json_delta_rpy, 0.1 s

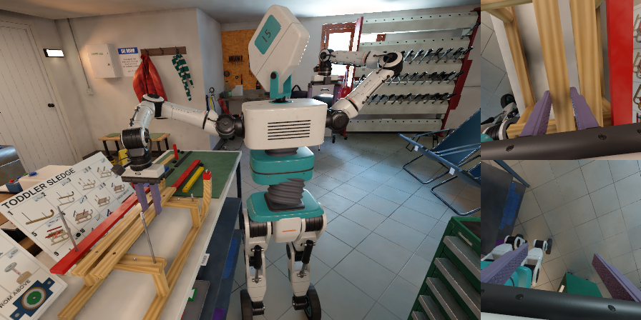R 320 -300 366, 0 0 -100, 0 -100 0, 128. L -212 518 155, 0 0 -100, 26 97 0, 37. Base. Camera -864 254 602, 91 -7 -40, -9 -99 -4

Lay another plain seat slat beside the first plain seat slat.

{"left": {"grip": 0.00}}
